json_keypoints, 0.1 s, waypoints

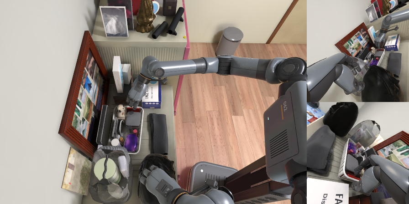R 684 -120 1175, 24 9 -97, 22 96 14, 10, tips 17 27 123, 25 65 125, 6 44 75, -13 40 67. L 495 234 1360, 11 -17 -98, -89 42 -18, 30, tips 17 -24 123, 26 -70 125, 6 -70 125, -15 -70 121. Camera 494 361 2058, 10 -50 -86, -97 -22 2
{"right": {"points": [655.4, -130.7, 1291.3, 680.7, -134.8, 1173.1, 687.5, -105.4, 1177.4], "thumb": [17.1, 27.4, 123.3], "index": [25.1, 65.1, 124.8], "middle": [5.6, 43.7, 75.4], "ring": [-13.1, 40.2, 67.1]}, "left": {"points": [481.2, 255.2, 1477.4, 472.5, 244.7, 1355.6, 517.0, 223.9, 1364.4], "thumb": [16.7, -23.6, 123.4], "index": [25.6, -70.1, 124.7], "middle": [5.6, -69.8, 125.0], "ring": [-14.6, -69.8, 121.3]}}

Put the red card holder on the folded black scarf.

{"right": {"points": [654.8, -127.0, 1291.3, 679.9, -131.4, 1173.0, 686.5, -100.7, 1177.5], "thumb": [17.1, 26.6, 123.8], "index": [25.9, 65.8, 124.9], "middle": [5.6, 43.8, 74.8], "ring": [-12.8, 40.5, 66.4]}, "left": {"points": [481.2, 256.0, 1476.5, 473.0, 245.2, 1354.6, 517.8, 225.0, 1363.7], "thumb": [16.8, -24.0, 123.5], "index": [25.3, -69.2, 124.7], "ring": [-14.3, -69.9, 121.2]}}
